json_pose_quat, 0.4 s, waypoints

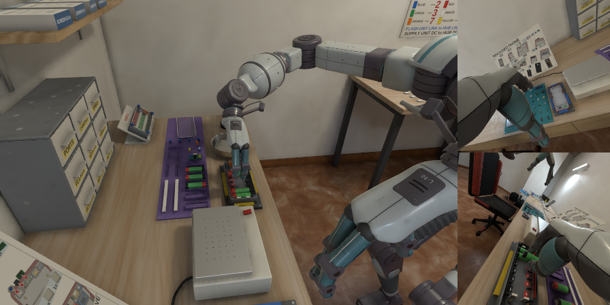R 675 -294 76, 9 25 -96, 30 92 27, 13, tips 21 41 153, 34 74 155, 9 75 154. L 665 189 271, 0 0 -100, -100 0 0, 119, tips 22 14 152, 30 -130 154, 6 -130 154. Base. Camera 925 360 621, -26 -79 -56, -95 31 0
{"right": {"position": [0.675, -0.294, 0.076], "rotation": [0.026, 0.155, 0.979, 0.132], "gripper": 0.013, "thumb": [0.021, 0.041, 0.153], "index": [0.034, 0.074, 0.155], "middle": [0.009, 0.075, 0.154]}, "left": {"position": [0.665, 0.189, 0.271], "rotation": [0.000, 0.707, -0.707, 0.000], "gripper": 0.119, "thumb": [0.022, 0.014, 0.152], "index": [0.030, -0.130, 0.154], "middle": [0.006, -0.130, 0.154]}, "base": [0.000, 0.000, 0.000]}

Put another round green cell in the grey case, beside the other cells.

{"right": {"position": [0.671, -0.287, 0.066], "rotation": [0.022, 0.094, 0.977, 0.192], "gripper": 0.000, "thumb": [0.022, 0.052, 0.150], "index": [0.033, 0.068, 0.152], "middle": [0.009, 0.071, 0.153]}}
